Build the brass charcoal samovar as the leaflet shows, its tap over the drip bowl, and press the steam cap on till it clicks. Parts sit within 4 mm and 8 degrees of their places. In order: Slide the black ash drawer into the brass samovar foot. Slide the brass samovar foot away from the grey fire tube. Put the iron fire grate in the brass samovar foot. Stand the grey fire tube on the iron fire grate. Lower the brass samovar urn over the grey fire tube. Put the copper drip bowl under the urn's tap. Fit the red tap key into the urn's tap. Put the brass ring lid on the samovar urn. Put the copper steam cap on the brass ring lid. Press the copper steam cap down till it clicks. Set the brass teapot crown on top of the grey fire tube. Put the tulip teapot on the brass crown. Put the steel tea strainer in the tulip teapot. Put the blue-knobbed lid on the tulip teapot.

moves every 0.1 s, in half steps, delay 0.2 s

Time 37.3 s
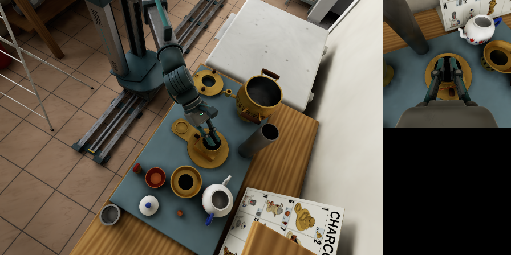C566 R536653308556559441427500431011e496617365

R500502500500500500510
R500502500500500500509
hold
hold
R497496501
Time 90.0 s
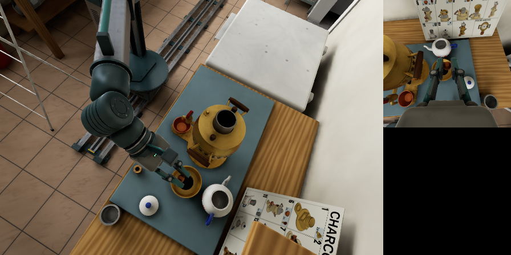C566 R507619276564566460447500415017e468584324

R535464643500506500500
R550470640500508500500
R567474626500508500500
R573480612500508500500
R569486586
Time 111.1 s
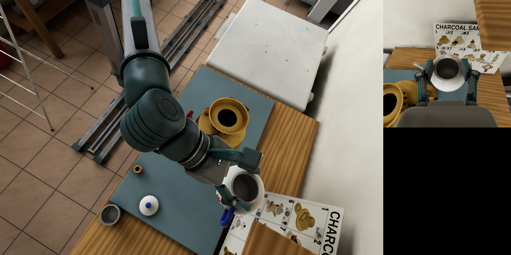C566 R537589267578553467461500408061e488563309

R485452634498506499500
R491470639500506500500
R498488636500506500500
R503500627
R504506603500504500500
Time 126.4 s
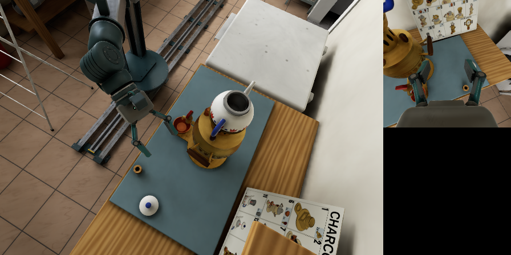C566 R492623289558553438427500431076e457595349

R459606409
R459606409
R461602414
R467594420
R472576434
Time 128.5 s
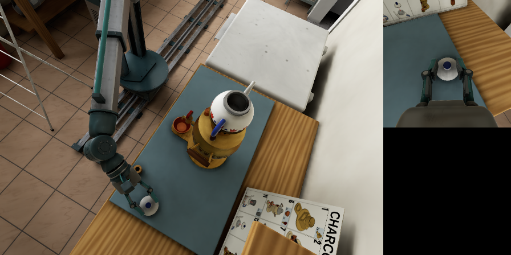C566 R483667256558553438427500432042e450633316

R500500500501500498460
R500498500501500498460
R500498500500500500460
R500498500500500500463
hold
hold
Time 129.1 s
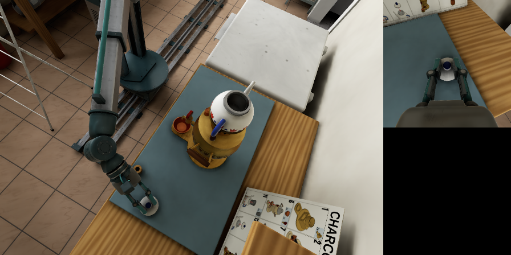C566 R483667256558553438427500432016e450633316

R500500500
hold
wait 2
R501474503
R505448507
R514414524
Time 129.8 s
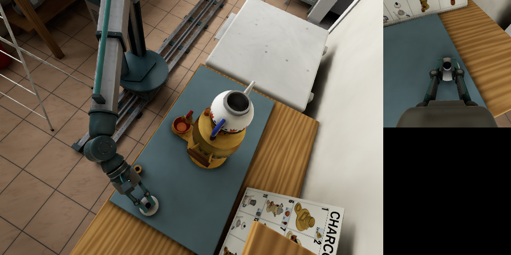C566 R484667256558553438427501432016e450633316

R527396542
R535384556
R541378566
R543374567
R542374569
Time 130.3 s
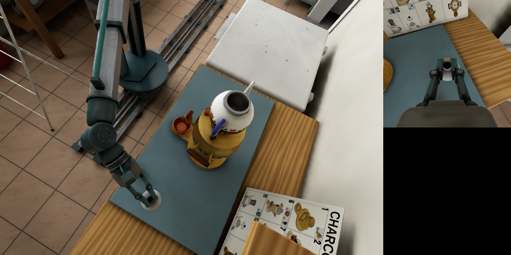C566 R487649263558553438427500432016e454615324

R542374569
R544374570
R544376568
R544376568
R543374567
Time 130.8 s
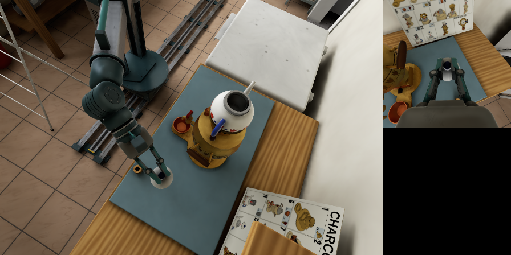C566 R496624276558553438427500432016e461593338

R544374568
R544374568
R545374566
R549374559
R557376554
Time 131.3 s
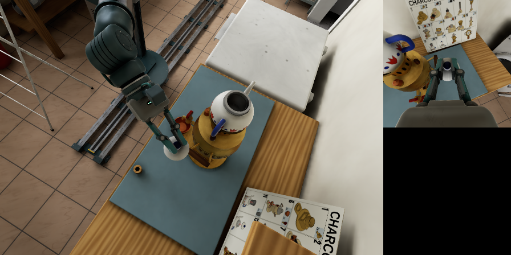C566 R504599290558553438427500432016e469571351

R576392549500498500500
R595412548
R608446549
R612474551
R597492544
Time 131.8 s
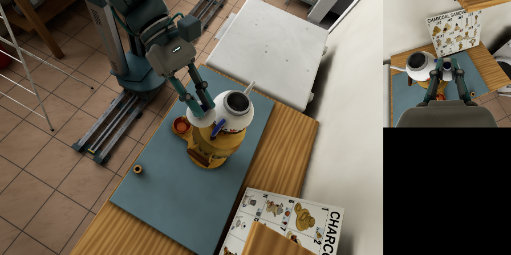C566 R518577301558553438427500432016e482554360

R574500536
R543502522
R522502510
hold
hold
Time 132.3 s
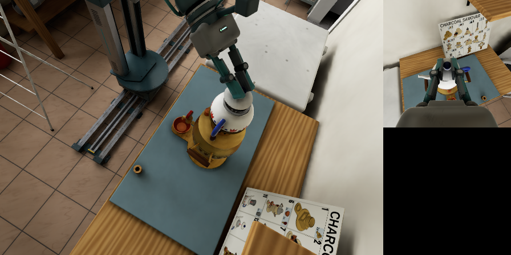C566 R534575308558553438427500432016e494553366

hold
hold
R500510500
R500518500
R500524500
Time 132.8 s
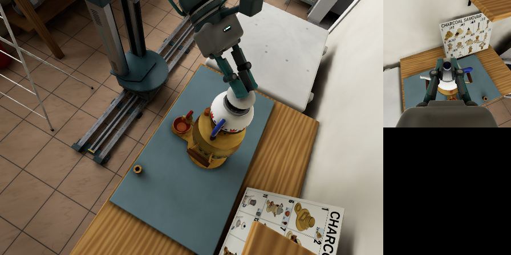C566 R535576308558553438427500432016e494553366

R500522500
R500520500
R500518500
hold
hold
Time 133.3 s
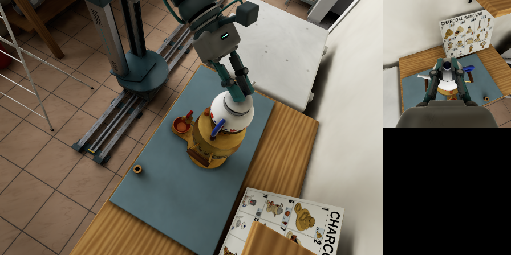C566 R535580308558553438427500431016e494557366

hold
hold
hold
R500502500500500500534
hold
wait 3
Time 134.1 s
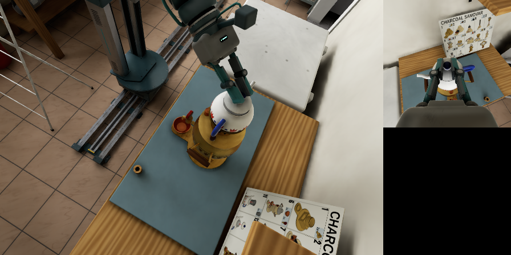C566 R535581308558553438427501432021e494558366

hold
hold
hold
R492494510
R476482526
R457470545
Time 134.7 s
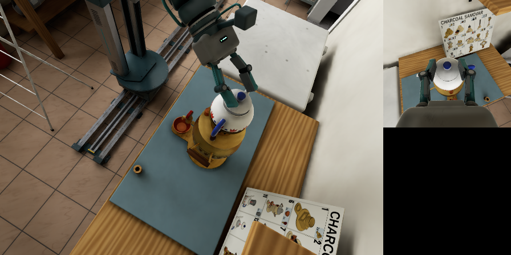C566 R535581308558553438427500432050e494558366

R445460558
R436454565
R434454569
R437454568
R442458564
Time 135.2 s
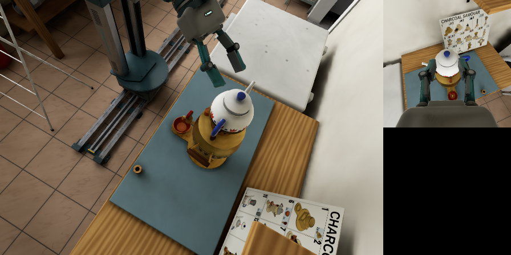C566 R525574319558553438427500432050e485552377

R454466550
R472480530
hold
hold
hold
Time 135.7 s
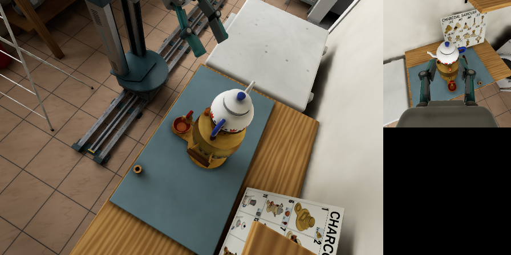C566 R516568328558553438427501432050e477547386

hold
hold
hold
hold
hold
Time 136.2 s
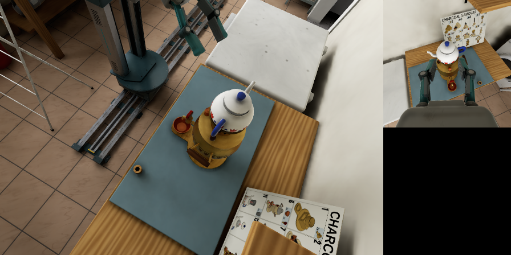C566 R516568328558553438427501432050e477547386

hold
hold
hold
hold
hold
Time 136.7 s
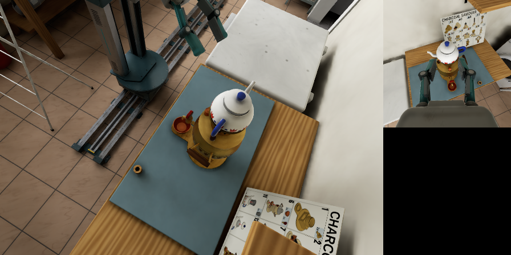C566 R516568328558553438427501432050e477547386

done
